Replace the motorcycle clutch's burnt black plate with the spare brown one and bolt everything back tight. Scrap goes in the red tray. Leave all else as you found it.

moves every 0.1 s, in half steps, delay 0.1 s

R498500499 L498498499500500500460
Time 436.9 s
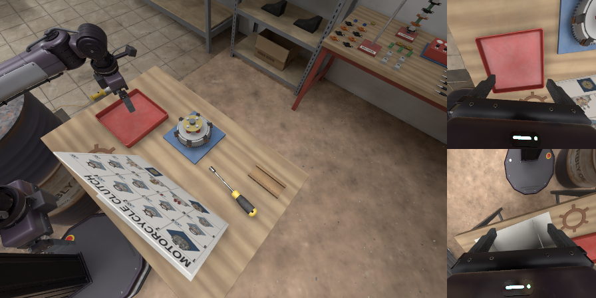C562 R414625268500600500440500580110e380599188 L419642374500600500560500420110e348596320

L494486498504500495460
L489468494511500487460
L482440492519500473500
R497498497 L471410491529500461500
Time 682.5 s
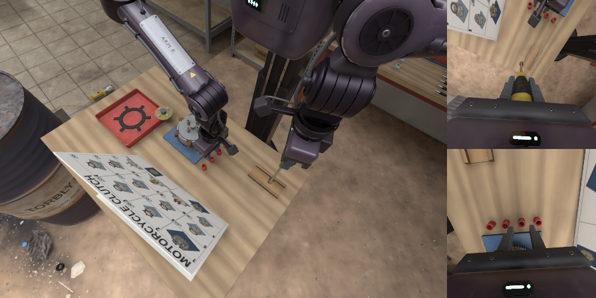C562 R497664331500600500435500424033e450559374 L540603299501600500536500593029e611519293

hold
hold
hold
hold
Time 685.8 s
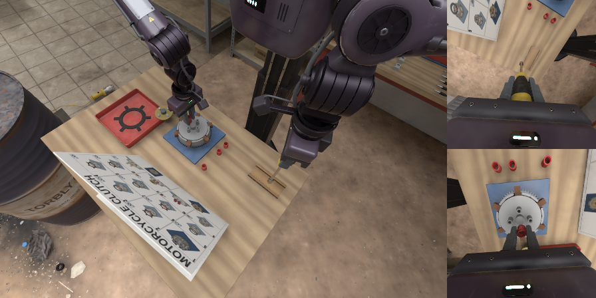C562 R475650361500600499435500424018e427547406 L540603299501600500536500593029e611519293

R496500507
hold
hold
R501504503
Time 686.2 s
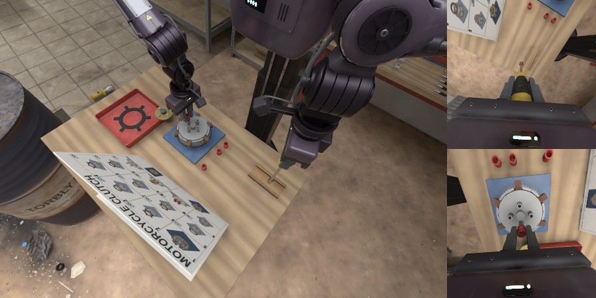C562 R474650362500600500435500424018e426547407 L540603299501600500536500593029e611519293

R501508503
R499510502
R499510502
hold
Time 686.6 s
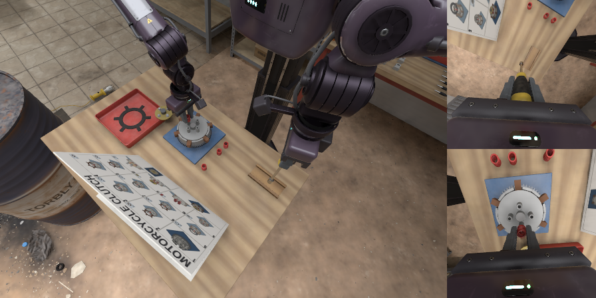C562 R474653362500600500435500424018e427549406 L540603299501600500536500593029e611519293

hold
hold
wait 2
R501508503
R501518503
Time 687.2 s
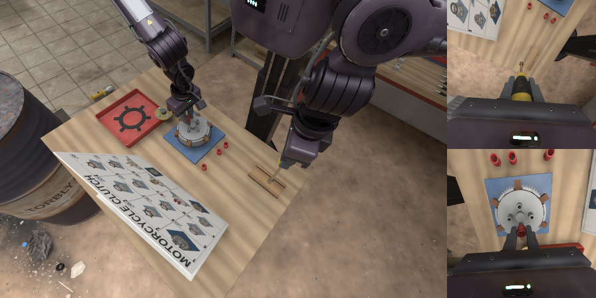C562 R474653362500600500435500424018e427549406 L540603299501600500536500593029e611519293

R499522502
R499520502500500500514
R501512503e502504494
Re502496494
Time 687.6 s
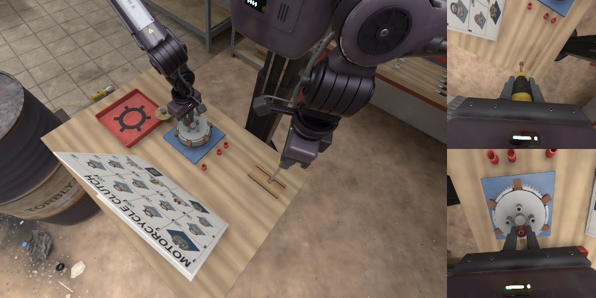C562 R474658362500600500435500424018e427551405 L540603299501600500536500593029e611519293

hold
R499500502
hold
R499494502
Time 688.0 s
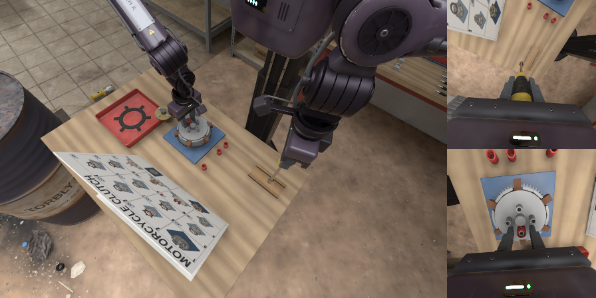C562 R474658362500600500435500424032e427551405 L540603299501600500536500593029e611519293

R501474503
R502454501
R504458493
R508474482
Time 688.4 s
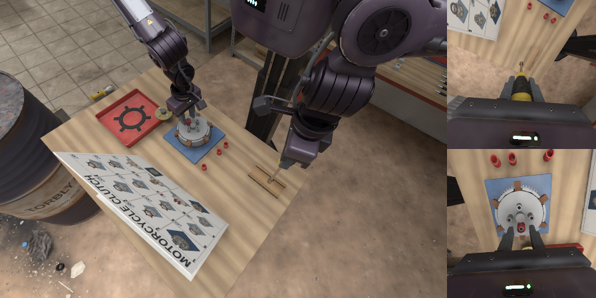C562 R474651361500600500435500424032e427547406 L540603299501600500536500593029e611519293

R521488454
R531496430
R538500415
R537500409
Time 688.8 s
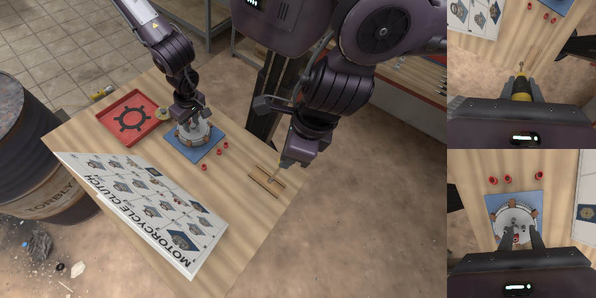C562 R480649346500600500435500424032e433548393 L540603299501600500536500593029e611519293

R537506409
R538518414
R531544428
R524564445
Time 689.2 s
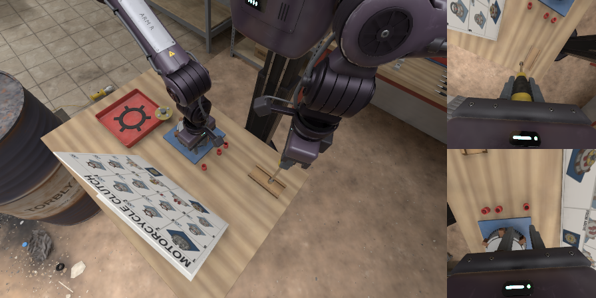C562 R488653329500600501435500424032e442551380 L540603299501600500536500593029e611519293

R512562470
R503542490
R499522502
hold
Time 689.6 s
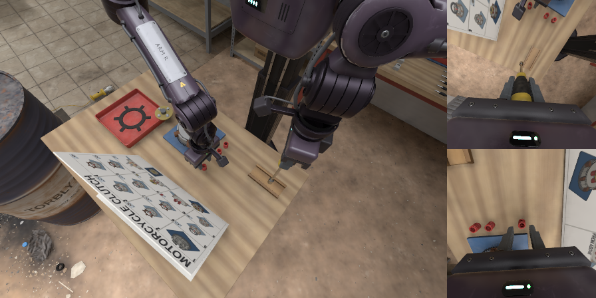C562 R490664323500600501435500424032e450558374 L540603299501600500536500593029e611519293

hold
hold
R499520502
R497540501
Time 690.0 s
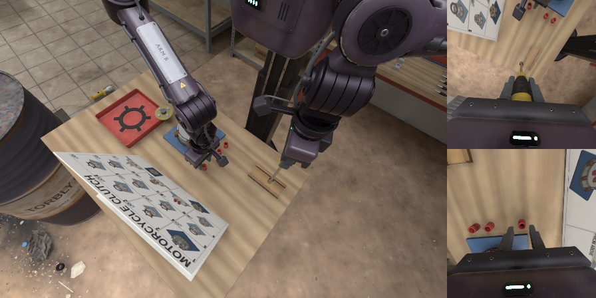C562 R490665323500600500435500424032e451559374 L540603299501600500536500593029e611519293

R499542504
R499530504
R499516502
hold
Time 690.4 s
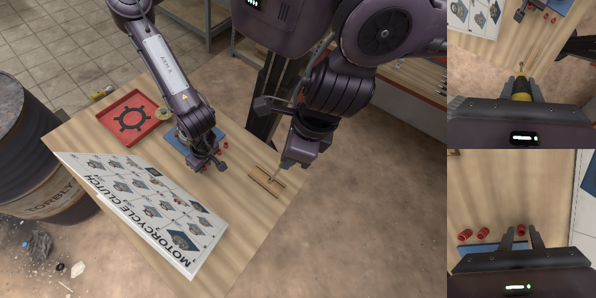C562 R490674323500600500435500424032e453564373 L540603299501600500536500593029e611519293

hold
R501498504498500499467
hold
hold
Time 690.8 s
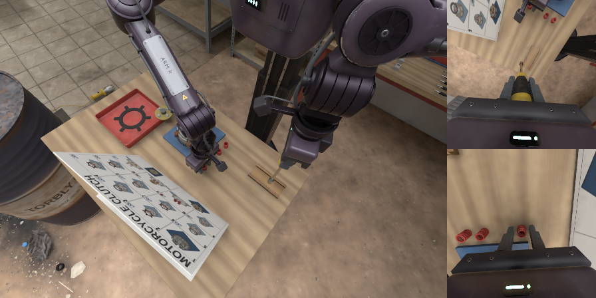C562 R490674323500600499435500424032e453564373 L540603299501600500536500593029e611519293

hold
hold
hold
R499496502
R499484502
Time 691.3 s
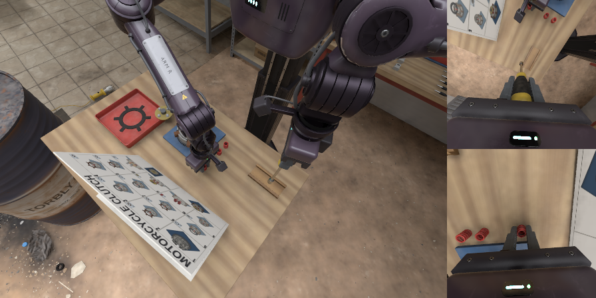C562 R490673323500600499435500424018e453564373 L540603299501600500536500593029e611519293

R499466504
R500438506
R499416508
R495414530
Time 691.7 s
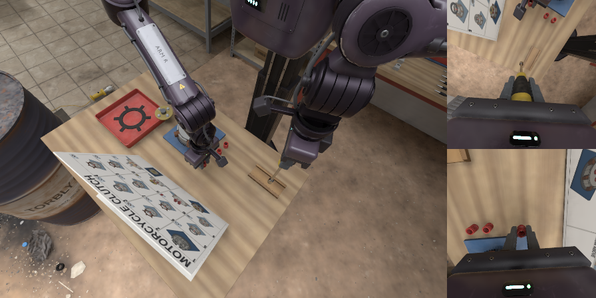C562 R490664323500600499435499424018e450559374 L540603299501600500536500593029e611519293

R489426553502500501500
R484454575e455468542
R481480593e454482551
R479494598e454492559
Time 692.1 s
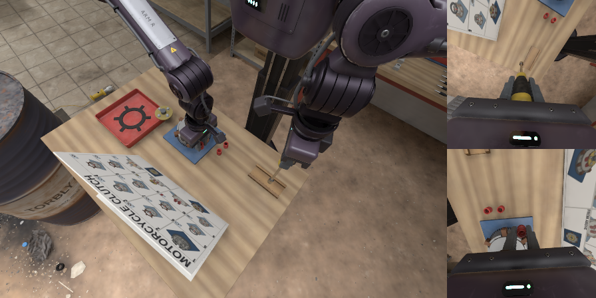C562 R487651335500600499435499424018e441550381 L540603299501600500536500593029e611519293

R481498593e461496557
R486500569e474498542
R492500546e483496528
R497500522
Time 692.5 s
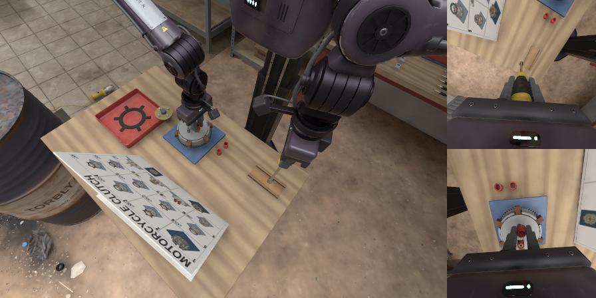C562 R483650353500600500435500424018e432548395 L540603299501600500536500593029e611519293

hold
R499500502
hold
hold
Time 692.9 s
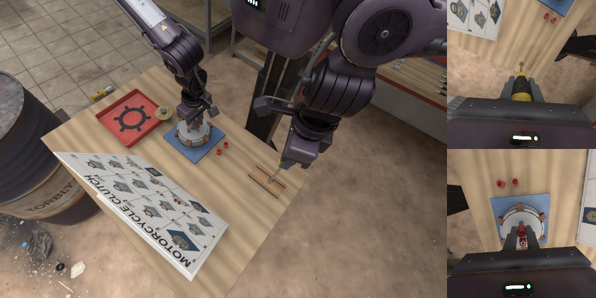C562 R483650354500600500435500424018e432548395 L540603299501600500536500593029e611519293

hold
R501498504
hold
R499498504
hold
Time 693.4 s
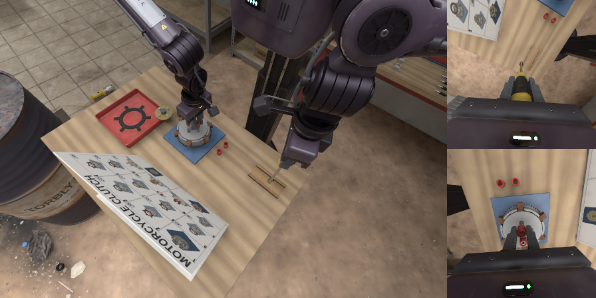C562 R483650354500600500435500424018e432548395 L540603299501600500536500593029e611519293

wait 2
R501504503
R501508503
R499510502
R499510502
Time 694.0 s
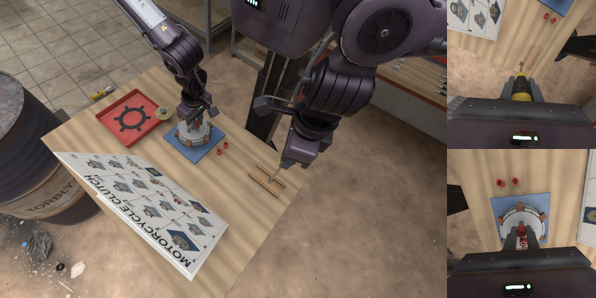C562 R483651354500600500435500424018e432549395 L540603299501600500536500593029e611519293

R501506503
hold
hold
R499508504
